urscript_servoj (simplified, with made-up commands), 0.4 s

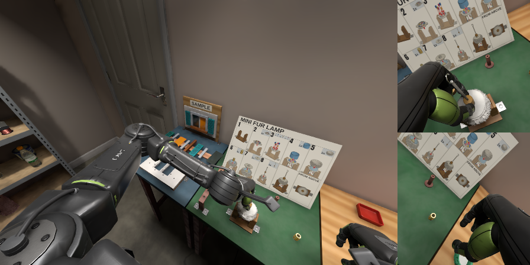R joints 57 79 -67 144 -135 72 -114, 360 -250 167, -1 1 -100, 100 7 -1, 14, tips 15 26 124, 15 67 126, 6 44 74, -10 40 66, -21 39 59. L joints 77 30 -97 127 35 -76 104, 394 -7 136, -3 -27 -96, -100 10 0, 5, tips 17 -32 124, 16 -59 126, 7 -45 62, -10 -43 56, -22 -42 51. Torso joints 451. Base. Camera 99 39 634, 71 36 -61, 46 -89 0
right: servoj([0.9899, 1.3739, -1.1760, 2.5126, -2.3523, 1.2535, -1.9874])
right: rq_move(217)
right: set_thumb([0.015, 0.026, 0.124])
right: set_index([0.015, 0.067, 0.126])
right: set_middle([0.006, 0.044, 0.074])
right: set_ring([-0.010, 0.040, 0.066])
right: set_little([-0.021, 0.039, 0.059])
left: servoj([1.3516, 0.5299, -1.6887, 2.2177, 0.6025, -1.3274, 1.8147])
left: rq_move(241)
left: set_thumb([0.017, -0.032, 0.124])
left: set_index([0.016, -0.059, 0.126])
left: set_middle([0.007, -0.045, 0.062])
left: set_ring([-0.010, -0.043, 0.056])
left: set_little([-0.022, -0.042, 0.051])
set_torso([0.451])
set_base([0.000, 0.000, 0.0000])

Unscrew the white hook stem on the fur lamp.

right: servoj([0.9887, 1.3731, -1.1769, 2.5100, -2.3534, 1.2516, -1.9881])
right: rq_move(216)
right: set_index([0.014, 0.068, 0.126])
right: set_little([-0.021, 0.039, 0.060])
left: servoj([1.2681, 0.2662, -1.6433, 2.1349, 0.6077, -1.9002, 2.3668])
left: rq_move(255)
left: set_thumb([0.018, -0.045, 0.120])
left: set_index([0.018, -0.046, 0.121])
left: set_middle([0.006, -0.045, 0.063])
left: set_little([-0.021, -0.041, 0.051])
set_base([0.000, 0.000, -0.0001])
